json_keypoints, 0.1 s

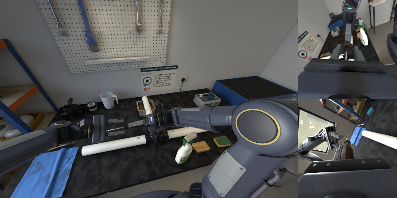R 395 -15 331, 18 95 -26, 45 -31 -84, 27. L 391 36 341, 13 -95 -30, -88 3 -48, 42. Base. Camera 57 -19 745, 78 -18 -60, -23 -97 0
{"right": {"points": [374.2, -129.1, 362.0, 384.5, -7.7, 351.0, 406.0, -22.4, 311.5]}, "left": {"points": [374.7, 149.8, 377.3, 363.5, 37.3, 326.5, 418.0, 35.5, 356.4]}, "base": [0.0, 0.0, 0.000]}

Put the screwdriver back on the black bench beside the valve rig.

{"right": {"points": [374.4, -129.5, 362.3, 390.9, -12.4, 339.9, 400.0, -18.5, 323.2]}, "left": {"points": [378.8, 130.6, 369.7, 367.6, 18.5, 317.9, 422.1, 16.5, 347.9]}}
